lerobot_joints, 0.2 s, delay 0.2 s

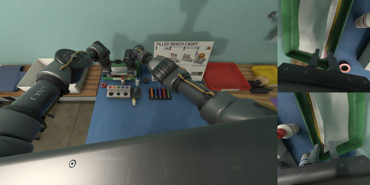R joints 62 -11 -38 22 -46 -62 -6, 689 -34 57, 22 -3 -98, 96 -15 22, 28. L joints 79 -4 -129 27 -49 20 39, 716 139 56, 21 -4 -98, -97 14 -22, 28. Torso joints 803. Camera 117 -10 703, 51 -7 -86, -14 -99 0
{"right_j1.pos": 61.9, "right_j2.pos": -10.9, "right_j3.pos": -37.5, "right_j4.pos": 21.9, "right_j5.pos": -45.9, "right_j6.pos": -61.8, "right_j7.pos": -6.3, "right_grip.pos": 25, "left_j1.pos": 79.0, "left_j2.pos": -4.1, "left_j3.pos": -128.9, "left_j4.pos": 27.3, "left_j5.pos": -48.8, "left_j6.pos": 19.6, "left_j7.pos": 38.7, "left_grip.pos": 25, "t1.pos": 802.7}

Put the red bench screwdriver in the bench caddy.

{"right_j1.pos": 59.4, "right_j2.pos": -7.9, "right_j3.pos": -36.6, "right_j4.pos": 35.2, "right_j5.pos": -57.7, "right_j6.pos": -68.2, "right_j7.pos": 6.1, "right_grip.pos": 25, "left_j1.pos": 83.3, "left_j2.pos": 4.1, "left_j3.pos": -118.0, "left_j4.pos": 45.3, "left_j5.pos": -52.5, "left_j6.pos": 5.4, "left_j7.pos": 39.5, "left_grip.pos": 25, "t1.pos": 802.3}
